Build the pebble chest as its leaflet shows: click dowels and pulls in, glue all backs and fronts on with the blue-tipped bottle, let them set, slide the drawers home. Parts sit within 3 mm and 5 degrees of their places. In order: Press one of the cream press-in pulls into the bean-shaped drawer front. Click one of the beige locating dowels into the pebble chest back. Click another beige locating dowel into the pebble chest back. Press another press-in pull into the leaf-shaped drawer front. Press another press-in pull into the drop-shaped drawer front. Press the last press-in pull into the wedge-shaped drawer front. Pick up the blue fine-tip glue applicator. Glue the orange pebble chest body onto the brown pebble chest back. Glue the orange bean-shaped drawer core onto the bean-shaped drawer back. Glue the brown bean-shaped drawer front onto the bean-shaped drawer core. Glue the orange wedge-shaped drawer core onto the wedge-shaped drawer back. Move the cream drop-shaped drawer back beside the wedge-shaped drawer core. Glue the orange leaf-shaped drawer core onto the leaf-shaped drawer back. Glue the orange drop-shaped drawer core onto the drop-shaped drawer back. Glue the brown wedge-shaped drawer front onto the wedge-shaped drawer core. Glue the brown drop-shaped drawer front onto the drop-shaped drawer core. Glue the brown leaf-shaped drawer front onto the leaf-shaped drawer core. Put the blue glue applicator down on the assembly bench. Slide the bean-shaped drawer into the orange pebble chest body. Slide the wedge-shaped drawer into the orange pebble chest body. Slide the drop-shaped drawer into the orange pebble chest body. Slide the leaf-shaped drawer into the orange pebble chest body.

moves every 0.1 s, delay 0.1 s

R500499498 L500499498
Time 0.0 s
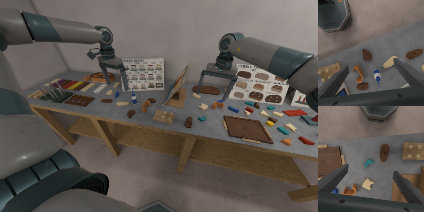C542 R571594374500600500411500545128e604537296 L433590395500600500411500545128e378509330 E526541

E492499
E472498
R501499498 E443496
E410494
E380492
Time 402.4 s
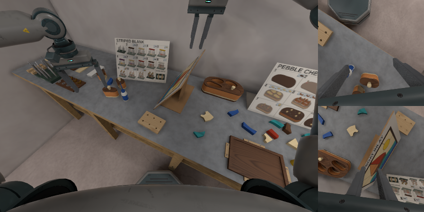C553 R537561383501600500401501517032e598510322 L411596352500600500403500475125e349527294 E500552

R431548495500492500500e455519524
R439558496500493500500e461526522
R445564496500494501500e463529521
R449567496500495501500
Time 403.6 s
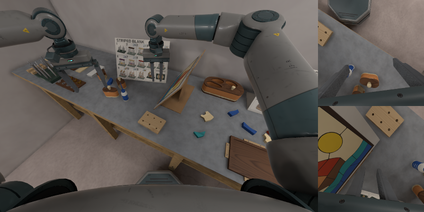C553 R494606381501600499400501500032e568532338 L411596352500600500403500475125e349527294 E500552

hold
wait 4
R503498499
hold
hold
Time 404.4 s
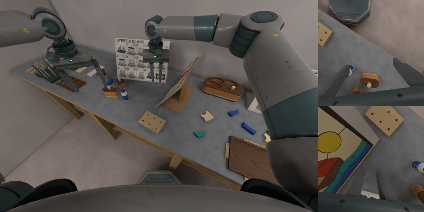C553 R493607381500600500400500500032e568533339 L411596352500600500403500475125e349527294 E500552

hold
hold
B501502500
B504508500
B509518500
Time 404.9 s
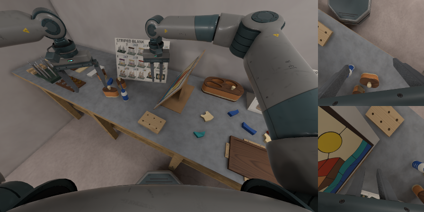C553 R494606381500600500400500500032e568533339 L411596352500600500403500475125e349527294 E500552

B515529500
B520540500
B524548501
B527554501
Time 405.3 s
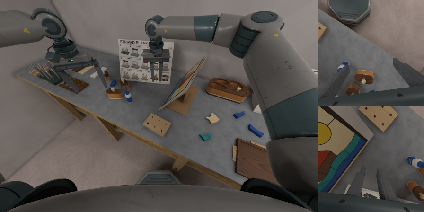C552 R493606381500600500400500500032e564533341 L411596353500600500403500475125e346527296 E500552

B529559500
B530561500
B530561500
B530559501
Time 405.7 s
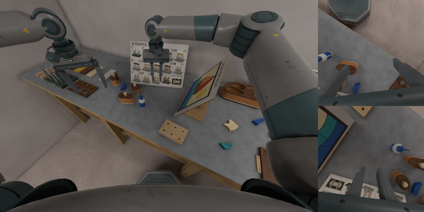C553 R494606381500600500400500500032e567533339 L411596352500600500403500475125e349527294 E500552

B528555501
B524548501
B520540500
B515531500
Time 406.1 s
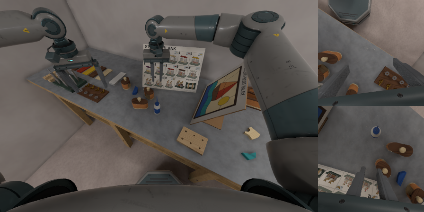C553 R494607381501600500400501500032e569533338 L412597352500600499403500475125e351527293 E500552

B510521500
B505510500
hold
hold
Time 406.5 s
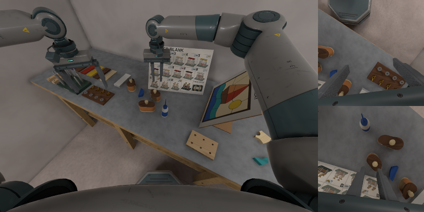C553 R495606380501600500400501500032e570533338 L412596352500600500403500475125e351527294 E500552

hold
hold
hold
R493503490500500500504 L500499499500493500500
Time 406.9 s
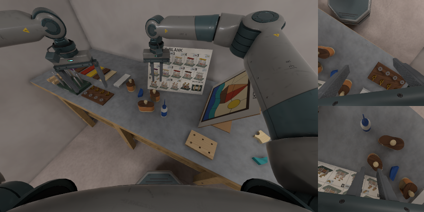C552 R494606381500600500400500500032e567533339 L411596352500600500403500475125e349527294 E500552

R487508479 L502498499500484500500
R475515463 L503498498500472500500
R466520452 L502498498500463500500
R463521448 L501499499500456500500e502495501
